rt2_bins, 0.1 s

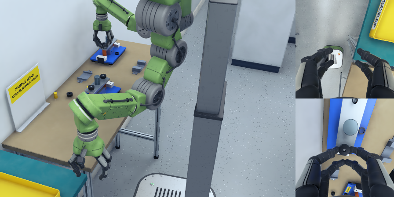R 489 -375 982, 0 0 -100, -99 -12 0, 22, tips 19 -20 146, 18 18 146, -18 6 143, -18 -6 143. L 223 504 986, 0 0 -100, 100 6 0, 60, tips 18 38 147, 18 -38 147, -18 -38 147, -18 38 147. Base. Camera -123 1251 1836, 18 -80 -57, -97 -23 2

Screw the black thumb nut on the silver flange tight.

0 131 127 128 128 128 92 241 128 127 128 128 129 129 128 129 129 128 127 129 128 128 128 128 128 128 133 128 128 128 128 128 128 128 128 128 128 128 128 128 128 128
